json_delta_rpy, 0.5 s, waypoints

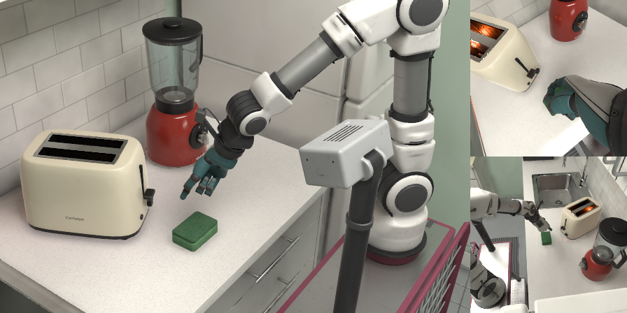R 606 235 1042, 7 70 -71, 54 -62 -57, 0, tips 33 78 94, 29 110 121, 6 40 64, -10 37 59. Camera -66 1066 1841, 47 -70 -54, -82 -57 2

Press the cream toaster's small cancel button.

{"arm": {"position": {"x": 43.3, "y": 20.9, "z": -43.7}, "rotation": {"roll": 14.2, "pitch": 1.9, "yaw": -14.6}, "thumb": {"thumb_x": 0.1, "thumb_y": -0.1, "thumb_z": 0.0}, "index": {"index_x": -0.1, "index_y": -0.2, "index_z": 0.1}, "middle": {"middle_x": 0.0, "middle_y": 0.1, "middle_z": 0.0}, "ring": {"ring_x": 0.0, "ring_y": 0.0, "ring_z": 0.6}}}
